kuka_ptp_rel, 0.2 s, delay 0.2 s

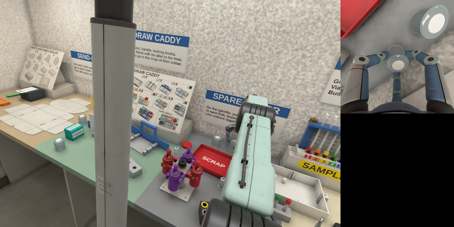R joints -4 70 33 7 66 -17, 723 77 895, 10 12 -99, 94 30 13, 41, tips 0 -28 146, 25 14 146, -26 13 146. Torso joints 311. Base. Camera -225 36 1474, 81 38 -44, 46 -88 8

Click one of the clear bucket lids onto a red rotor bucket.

PTP_REL {A1 -0.01, A2 -5.57, A3 4.15, A4 -0.01, A5 -0.45, A6 0.02}
GRIP(25.9)
